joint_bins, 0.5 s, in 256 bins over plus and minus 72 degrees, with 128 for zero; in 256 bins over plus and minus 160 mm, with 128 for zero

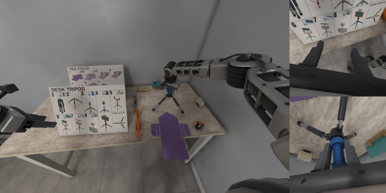R joints 91 34 -113 63 79 -67 -95, 604 -328 916, 22 -27 -94, 77 63 0, 29. L joints 16 55 1 118 -108 90 -11, 433 305 1012, 40 -32 -86, -62 -78 0, 60. Torso joints 458. Base. Head -14 41. Camera 121 -20 1339, 73 -18 -66, -24 -97 0

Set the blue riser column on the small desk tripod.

128 128 128 129 128 128 128 92 128 128 128 128 128 128 128 139 128 128 128 128 128 128
